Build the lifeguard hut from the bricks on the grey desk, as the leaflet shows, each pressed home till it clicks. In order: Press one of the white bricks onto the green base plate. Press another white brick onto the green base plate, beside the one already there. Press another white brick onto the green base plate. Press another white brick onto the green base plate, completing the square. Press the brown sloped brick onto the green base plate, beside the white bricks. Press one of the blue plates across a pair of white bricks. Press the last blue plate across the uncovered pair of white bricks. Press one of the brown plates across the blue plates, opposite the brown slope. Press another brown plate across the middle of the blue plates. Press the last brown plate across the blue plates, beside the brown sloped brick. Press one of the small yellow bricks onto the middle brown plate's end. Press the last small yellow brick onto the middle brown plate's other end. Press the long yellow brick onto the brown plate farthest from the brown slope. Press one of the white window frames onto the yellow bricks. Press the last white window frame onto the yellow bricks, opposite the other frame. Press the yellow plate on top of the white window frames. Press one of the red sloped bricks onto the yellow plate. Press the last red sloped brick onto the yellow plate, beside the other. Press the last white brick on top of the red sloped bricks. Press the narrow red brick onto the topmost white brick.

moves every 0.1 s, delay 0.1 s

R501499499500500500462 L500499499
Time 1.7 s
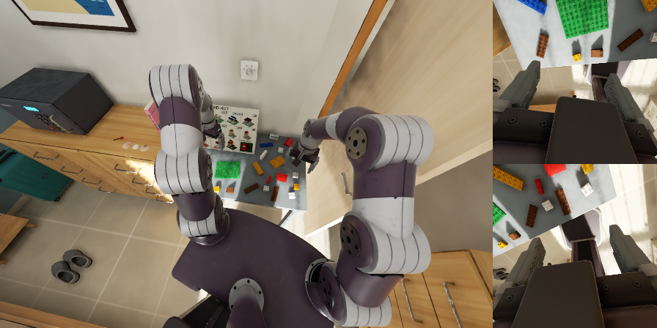C558 R556656348500600501590500457094e556553295 L459657378500600499590499457094e465551328

R502508498500499500500
R504521497499497500500
R507539495499494500500
R510555495500490500500
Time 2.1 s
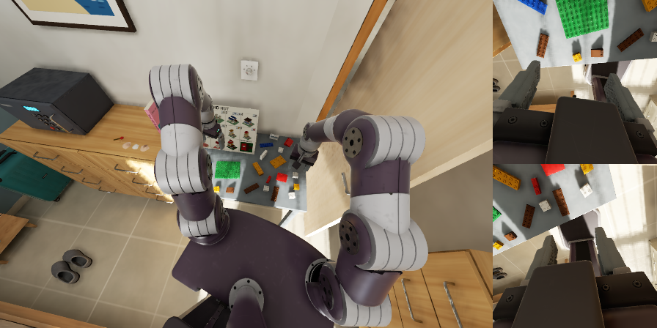C558 R557662347500600500591500459056e556555297 L459657378500600499590499457094e465551329

R513566494501486500500
R513569494501483501500 L501499498
R513570494501482501500
R513569494501483500500
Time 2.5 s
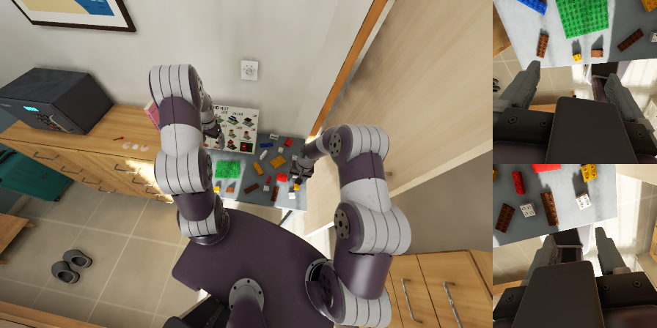C558 R562689346499600499598500479056e559571308 L459657378500600499590499457094e465551328

R512565494501485500500
R511559494502488500500
R509546495502491500500
R506531497
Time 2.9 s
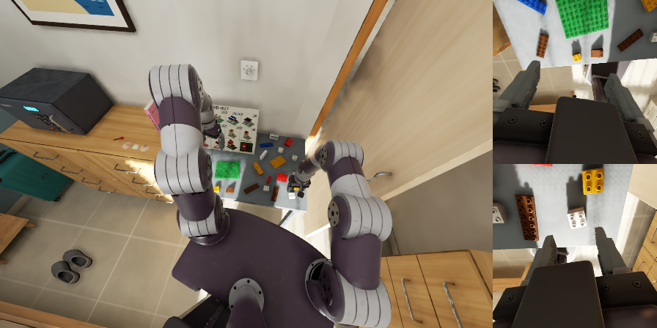C558 R567716344499600499600501499056e563593316 L459657378500600499590499457094e465551328

R503516498501498499500
hold
hold
R501499499
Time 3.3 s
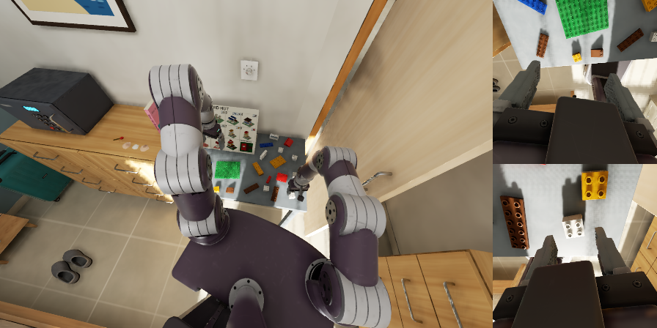C558 R568722343500600500600500502056e564601317 L459657378500600499590499457094e465551328

hold
hold
R501499498
hold
hold
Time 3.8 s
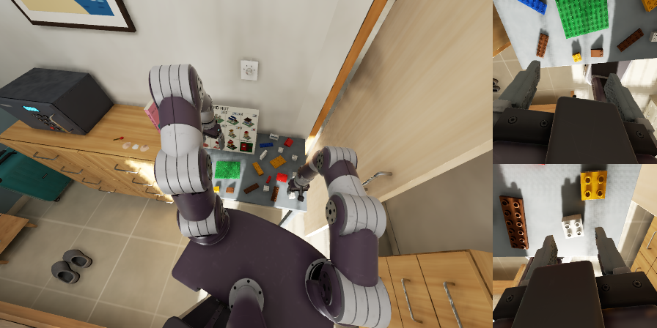C558 R568722343500600500600500502056e564601317 L459657378500600499590499457094e465551328

R501500499500500500492
R500507500
R499516501
R499521501
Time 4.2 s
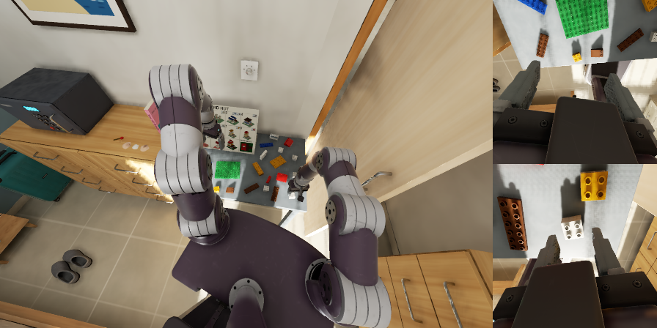C558 R568724344500600500600500502048e564602317 L459657378500600499590499457094e465551329

R499521500
R500514499
R500506499
R500501499
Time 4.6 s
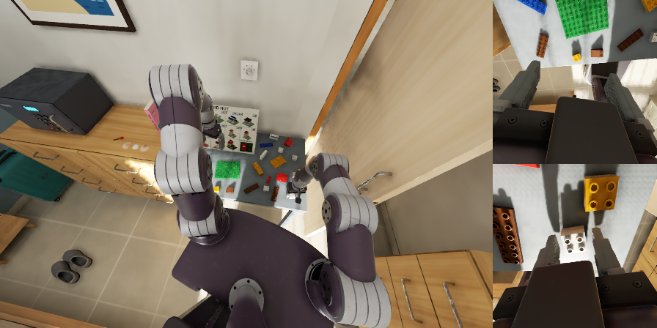C558 R568732344500600499600500502048e564610318 L459657378500600499590499457094e465551328

R500500499
hold
R501499499501500501472
hold
hold
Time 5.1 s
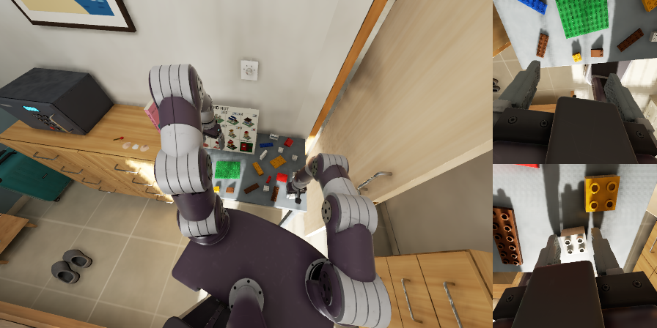C558 R568732344500600500600500502031e564611318 L459657378500600499590499457094e465551328

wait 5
R499499499
hold
hold
hold
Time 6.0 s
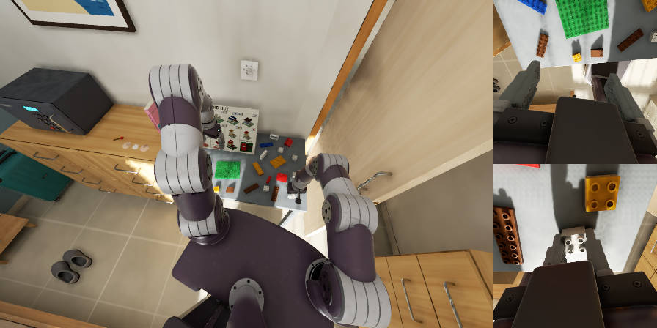C558 R567732344500600500600500502030e564610318 L459657378500600499590499457094e465551328

R497493498500502500500
R490486497500506499500
R477482495500515499500
R465481493499524500500
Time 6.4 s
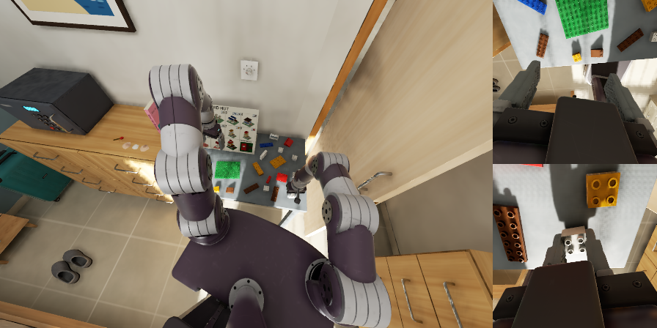C558 R565729344500600501600500498030e562608317 L459657378500600499590499457094e465551328

R459482492499527500500
R460484492500526500500
R469488494500520501500
R480491496500512501500
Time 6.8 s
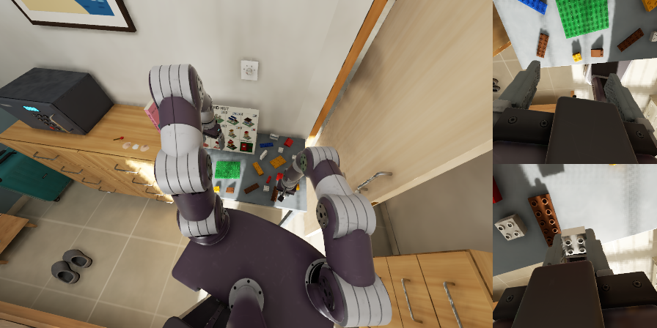C558 R550722341501600500593499463030e551600317 L459657378500600499590499457094e465551328

R490495497
hold
hold
hold
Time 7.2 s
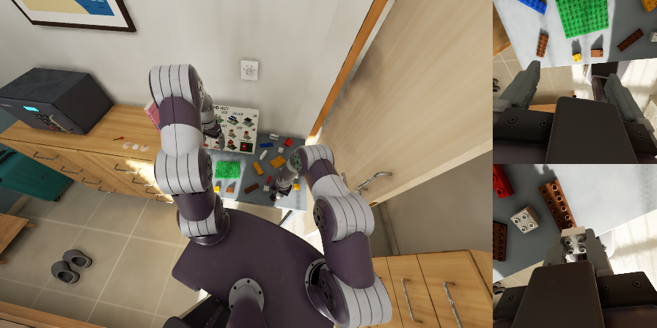C558 R544720340500600500589500454030e547598316 L459657378500600499590499457094e465551328

B501500503
B505501512
B510503524
B516505537
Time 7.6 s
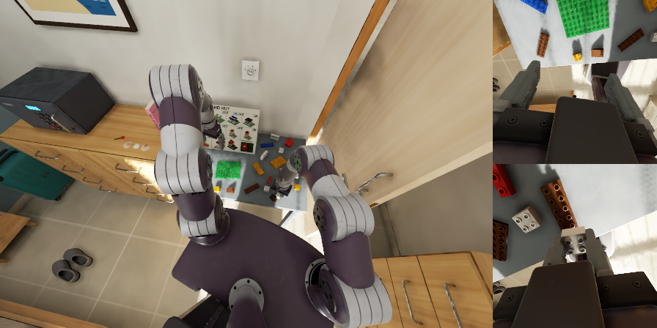C558 R544720341500600500589500454030e547598317 L459657378500600499590499457094e465551329

B520506549
B524507560
B527508568
B530509575
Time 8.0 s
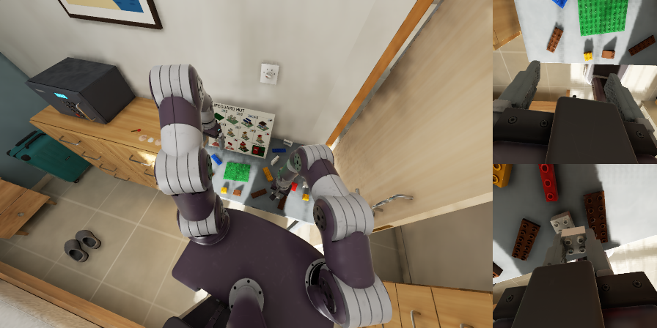C558 R544720340500600500589500454030e547598316 L459657378500600499590499457094e465551329

B532510578
B533510579
B532510579
B530510575
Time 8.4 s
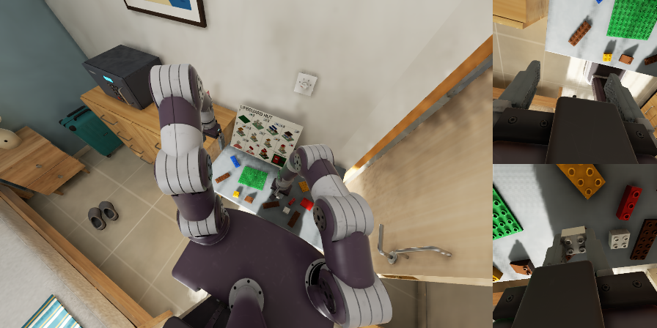C558 R544720340500600500589500454030e547598316 L459657378500600499590499457094e465551329

B528509570
B525508562
B521506552
B517505540
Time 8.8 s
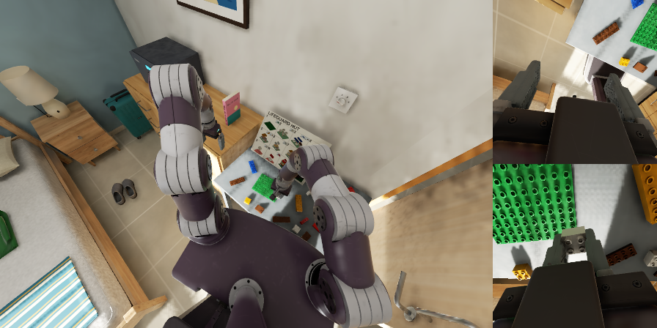C558 R544720340500600500589500454030e547598315 L459657378500600499590499457094e465551328

B512503528
L501498498 B506502515
hold
hold
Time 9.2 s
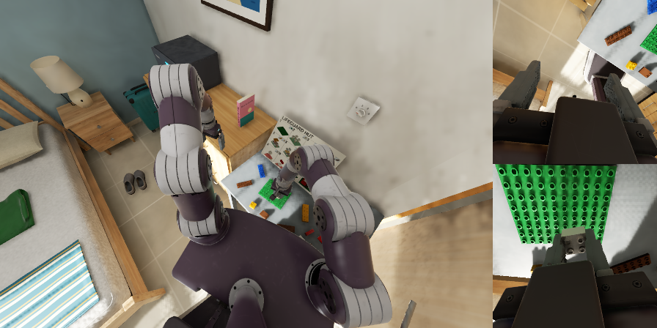C558 R544720339500600500589500454030e547598315 L459657378500600499590499457094e465551327

hold
hold
hold
hold
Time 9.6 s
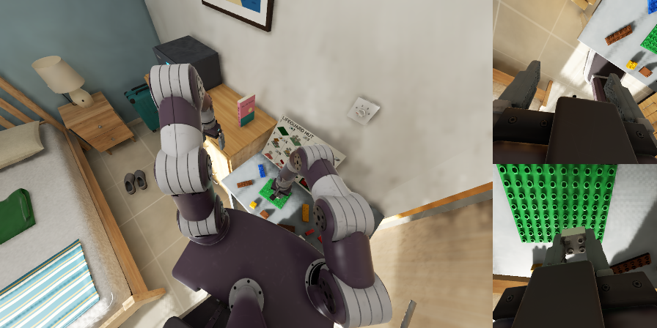C558 R544720340500600500589500454030e547598316 L459657378500600499590499457094e465551329

hold
hold
R497503496500504500500
R493507493500509500500
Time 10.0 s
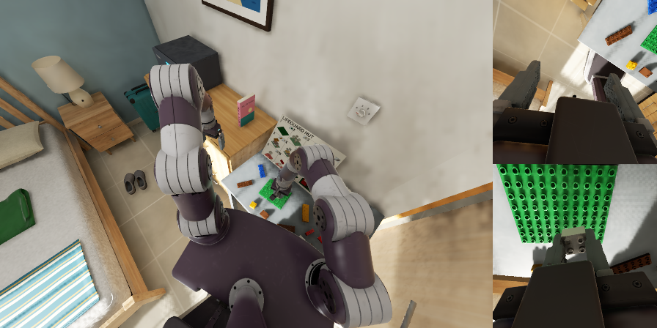C558 R544720340500600500589500454030e547598316 L459657378500600499590499457094e465551328

R491510492500513500500
R492510493501514500500
R495509495501510500500
R498508497
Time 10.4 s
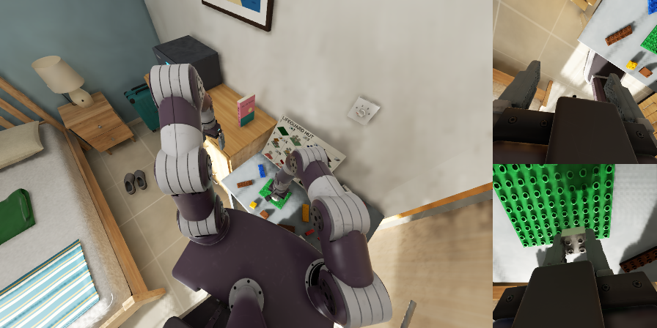C558 R541724338500600500580500440030e544601316 L459657378500600499590499457094e465551328

R500504498
hold
hold
R502503503
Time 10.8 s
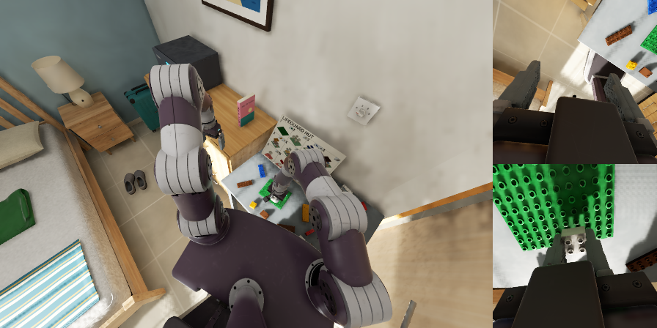C558 R540726337500600501578500437030e543603316 L459657378500600499590499457094e465551328

R504506506
R503506505
R501504502
R500503500
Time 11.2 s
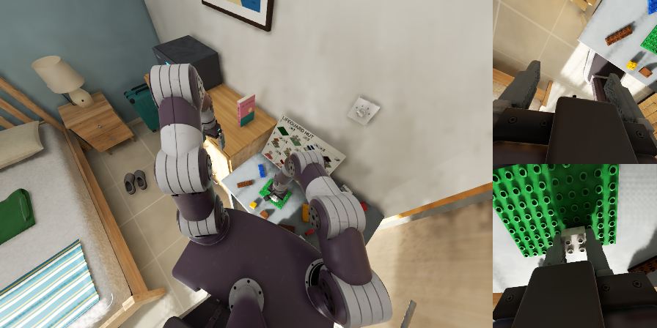C558 R541729339500600500578500437030e544605316 L459657378500600499590499457094e465551328

R500501499
R500500499
R500501499
R501501499
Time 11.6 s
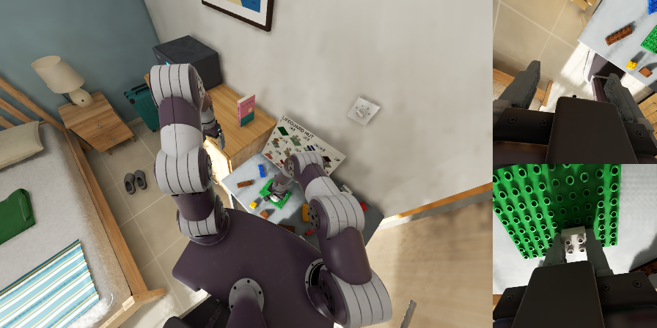C558 R541729339500600501578500437030e544607317 L459657378500600499590499457094e465551328

R501501499
hold
hold
R500504499
R500506499
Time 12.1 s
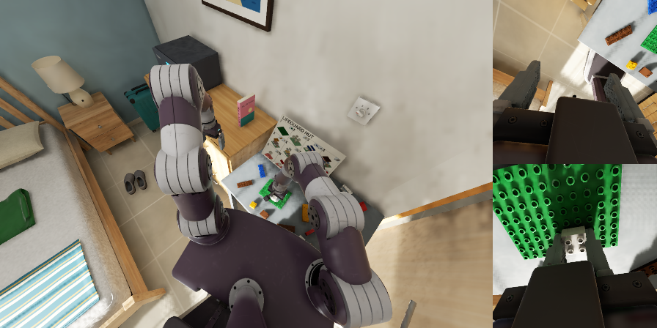C558 R542730340500600501578500437030e544607317 L459657378500600499590499457094e465551329

R500506499
R500506498
hold
hold
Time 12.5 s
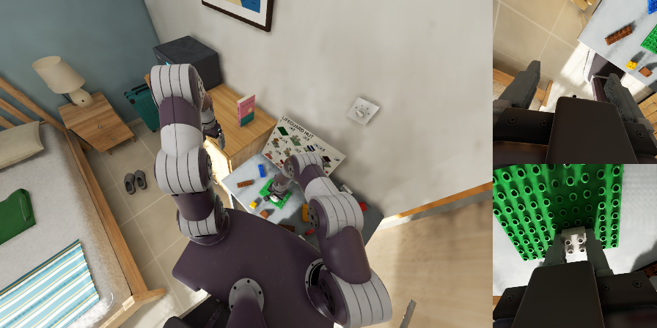C558 R541731340500600501578500437030e544608317 L459657379500600499590499457094e465551329

R500503498
R501500498500500500512
R500499498
hold
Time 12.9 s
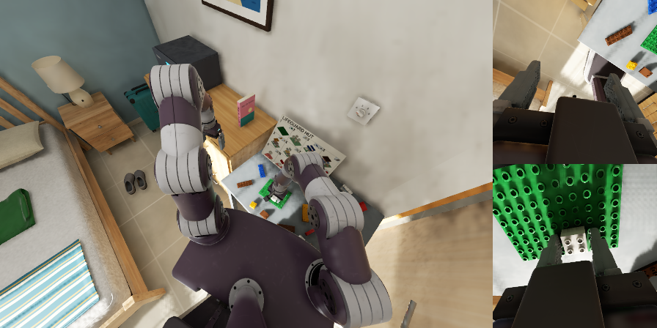C558 R542731339500600500578500437042e544608317 L459657378500600499590499457094e465551329

hold
R501499499
hold
hold
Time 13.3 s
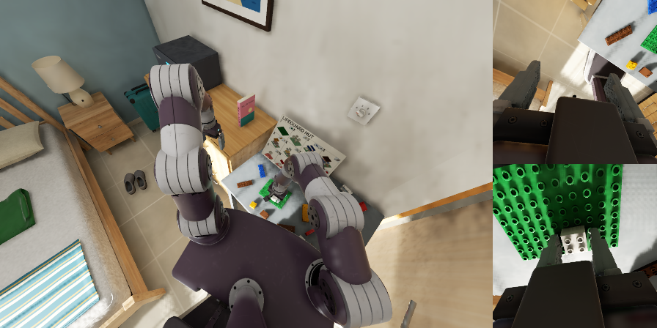C558 R541730339500600501578500437042e544608317 L459657378500600499590499457094e465551328

hold
hold
R500487499
R501475499
R504464499
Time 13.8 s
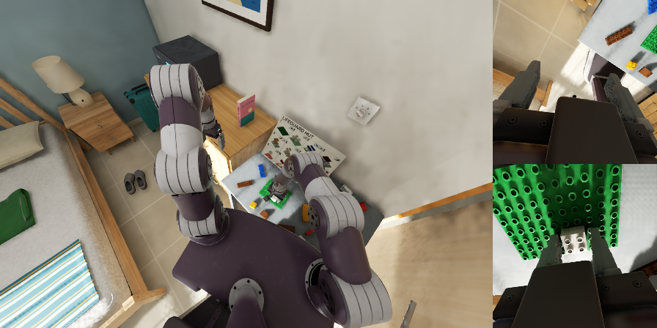C558 R541729339500600501578500437042e544606316 L459657378500600499590499457094e465551328

R511461497499501500514
R531468494499502500500
R551480490499504500500
R564491487499505500500
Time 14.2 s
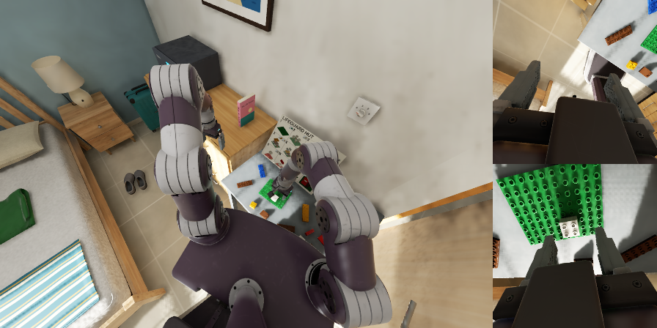C558 R547714339500600501577501436056e549592315 L460657378500600499590499457094e465551329

R568497487500505500500
R568502487500506500500
R568504487500506499500
R567506487499506499500
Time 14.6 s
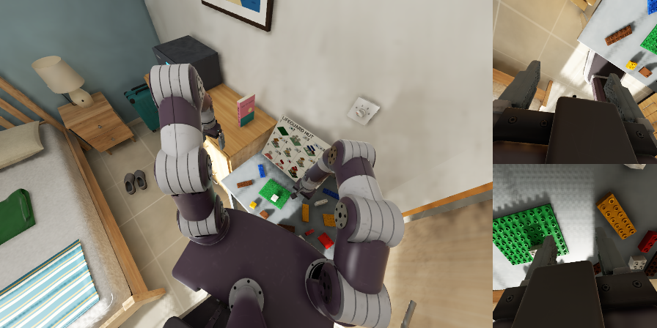C558 R574713334499600501572501431056e570590312 L459657378500600499590499457094e465551328

R568507487500506499500
R568508486500507499500
R568509486500507499500
R568510487500506499500
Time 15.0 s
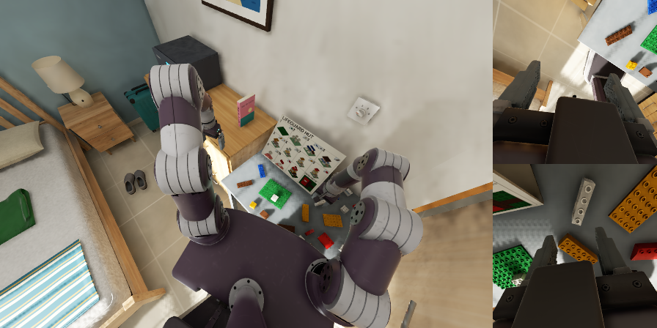C558 R602716329499600500566501424056e590594307 L459657378500600499590499457094e465551328

R566510488500505499500
R560510488500504499500
R551510490500503499500
R536508492
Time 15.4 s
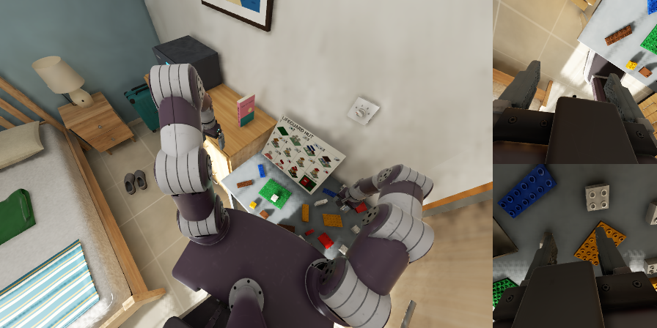C558 R628720324499600500560501420056e606602299 L459657378500600499590499457094e464551329

R522506495
R510502497
R503500498500501499500
hold
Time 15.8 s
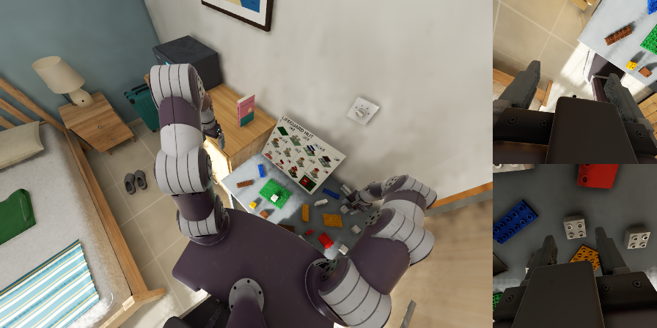C558 R639723322499600500559501419056e611608295 L459657378500600499590499457094e464551329

hold
R501506500500500499492
R501514501500501500500
R500520500500501500500
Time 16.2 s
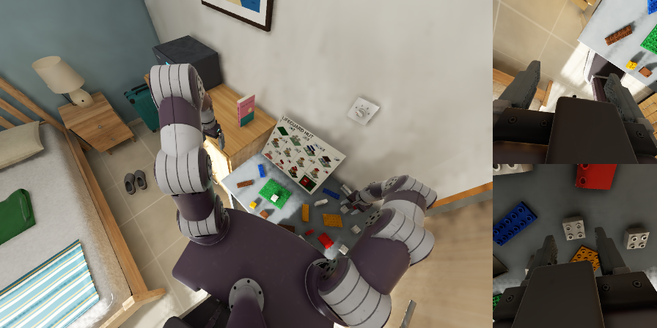C558 R639723322500600500558500419048e611609295 L459657378500600499590499457094e464551329

R500520499
R500514499
R500507499
hold
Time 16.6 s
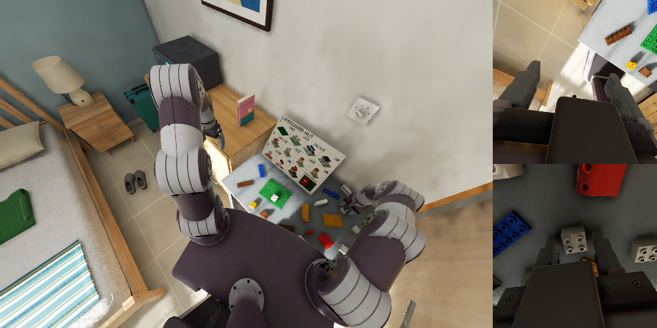C558 R640731322500600500557500418048e611617295 L459657378500600499590499457094e464551328

R499500499
R499499500500500500472
hold
hold
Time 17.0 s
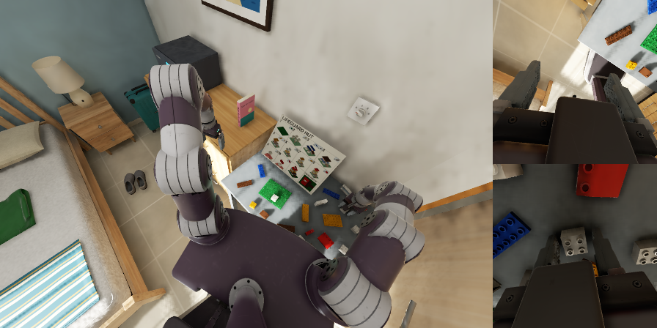C558 R640732323500600500557500418034e611618295 L459657378500600499590499457094e464551329

hold
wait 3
R498487499
R494474501500499500500
R478464507500498500500
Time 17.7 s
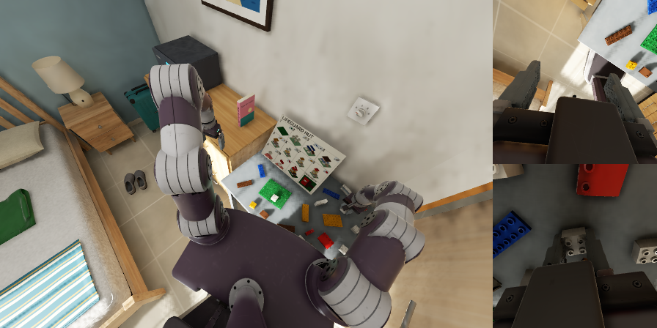C558 R639730322500600500557500418031e610616295 L459657378500600499590499457094e464551328

R460462513500496500500
R445471518500495500500
R436484520499494501500
R432495521499493501500
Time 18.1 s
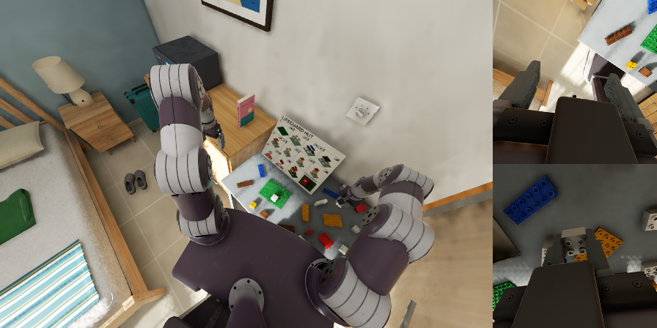C558 R625717328501600501561500421031e603600301 L459657378500600499590499457094e464551329

R432502521500493501500
R432506521500493501500
R432508521501493501500
R432510521501493501500
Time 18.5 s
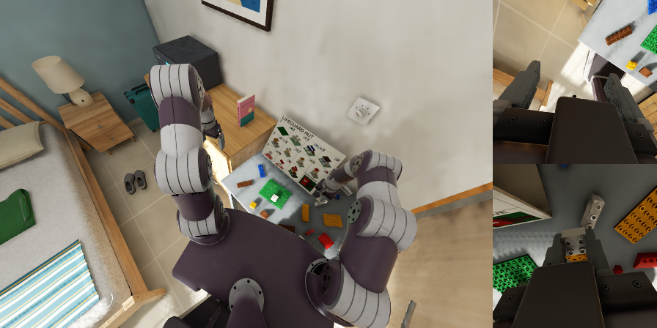C558 R597717337501600499569499427031e585597310 L459657378500600499590499457094e465551328

R433512521500493501500
R436513520500494501500
R440513519501495501500
R449512516501496501500
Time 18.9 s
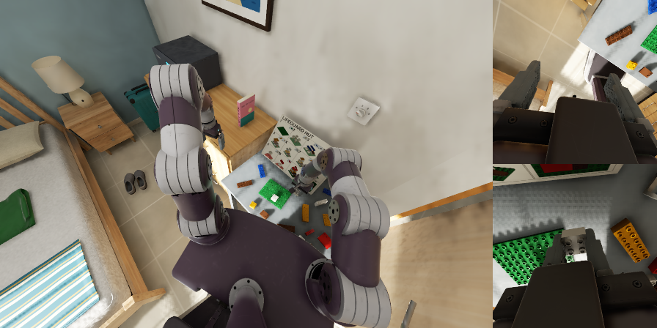C558 R570722346501600499575499434031e565602316 L459657378500600499590499457094e465551328

R460510512501497501500
R475509507
R487508503
R495505501
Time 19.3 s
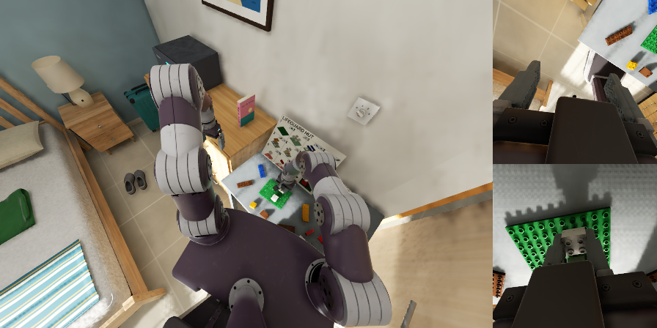C558 R553727351501600500578499437031e553609318 L459657378500600499590499457094e465551328

hold
R500499499
hold
hold
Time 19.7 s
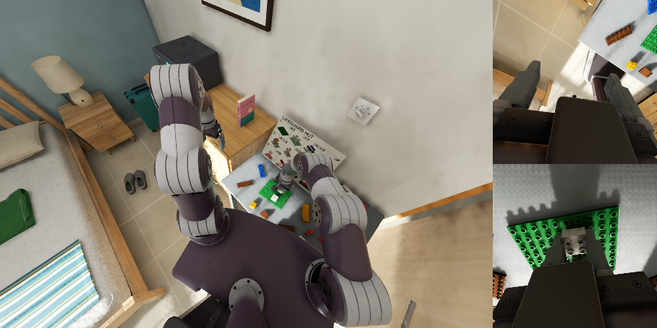C558 R552728352500600500578500437031e552611318 L459657378500600499590499457094e465551328

R500500499
R500501499500500501500
R501501499
R501501499
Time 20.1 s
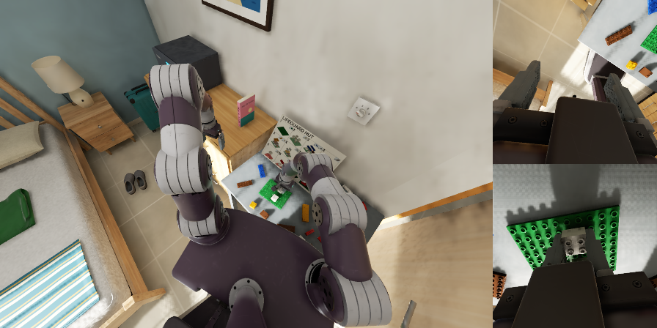C558 R552729352499600500578500437031e553611318 L459657378500600499590499457094e465551328

hold
R500500499
R500501499
R500502498
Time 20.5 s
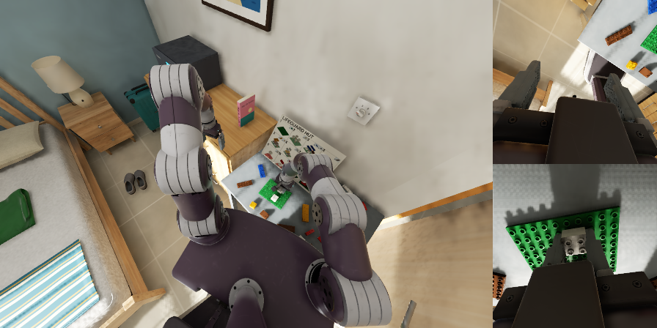C558 R552729352499600500578501437031e553611318 L459657378500600499590499457094e465551328

hold
hold
R501503498
R501505498
R501507498
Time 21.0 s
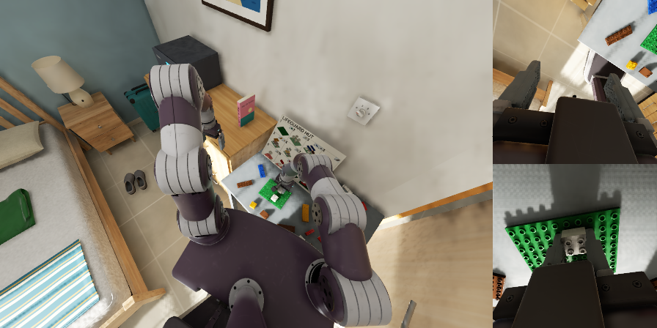C558 R552730352499600500578501437031e553612318 L459657378500600499590499457094e465551329

R501507498
R500506498
hold
hold
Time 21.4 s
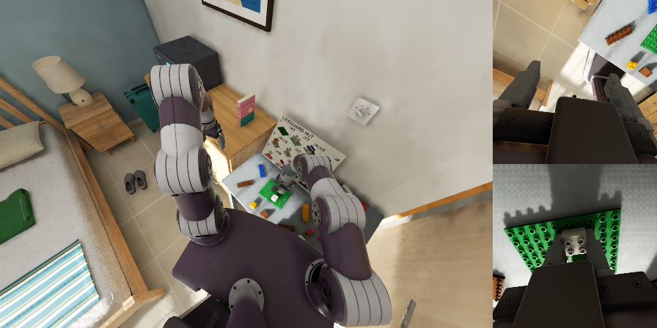C558 R552731353499600500578501437031e553613319 L459657379500600499590499457094e465551329

R501503498
R501500498500500500511
R501499498
hold
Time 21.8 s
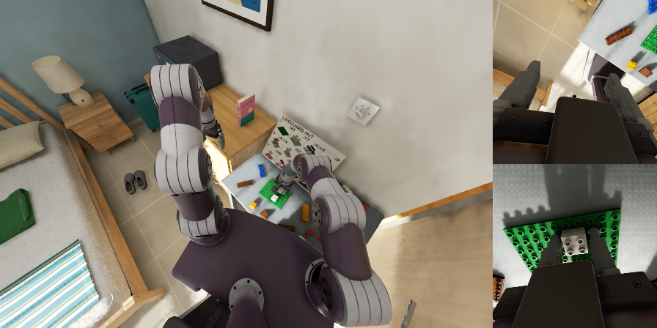C558 R552731352499600500578500437042e553613318 L459657378500600499590499457094e465551329

hold
hold
hold
hold
